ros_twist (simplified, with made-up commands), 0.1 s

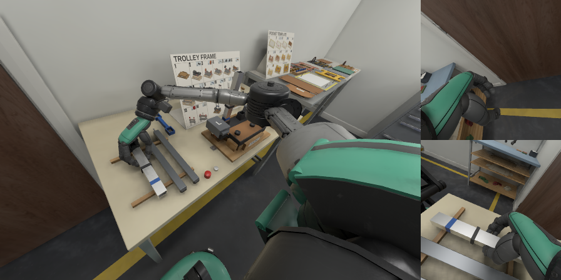R 492 -123 797, -34 0 -94, 0 100 0, 22, tips 15 29 124, 23 66 125, 6 66 125, -9 40 59, -21 40 54. L 391 497 929, 0 0 -100, -90 -44 0, 31, tips 15 -24 125, 24 -70 125, 6 -70 125, -10 -40 66, -21 -39 60. Base. Head -42 34. Camera 170 -59 1199, 46 -55 -69, -65 -74 16

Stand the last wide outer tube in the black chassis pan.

right_twist: {linear: {x: -0.002, y: 0.002, z: 0.070}, angular: {x: 0.00, y: 0.00, z: 0.00}}
right_gripper: {position: 0.007}
right_thumb: {thumb_x: 0.000, thumb_y: -0.021, thumb_z: 0.011}
right_index: {index_x: 0.001, index_y: 0.009, index_z: 0.009}
right_middle: {middle_x: -0.002, middle_y: 0.010, middle_z: 0.000}
right_ring: {ring_x: -0.009, ring_y: 0.009, ring_z: -0.016}
right_little: {little_x: -0.002, little_y: 0.003, little_z: -0.014}
left_twist: {linear: {x: 0.000, y: 0.000, z: 0.000}, angular: {x: 0.00, y: 0.00, z: 0.00}}
left_gripper: {position: 0.031}
left_thumb: {thumb_x: 0.000, thumb_y: 0.000, thumb_z: 0.000}
left_index: {index_x: 0.000, index_y: 0.000, index_z: 0.000}
left_middle: {middle_x: 0.000, middle_y: 0.000, middle_z: 0.000}
left_ring: {ring_x: 0.000, ring_y: 0.000, ring_z: 0.000}
left_little: {little_x: 0.000, little_y: 0.000, little_z: 0.000}
cmd_vel: {linear: {x: 0.000, y: 0.000}, angular: {z: 0.00}}
head: {pan: 0.00, tilt: 0.00}
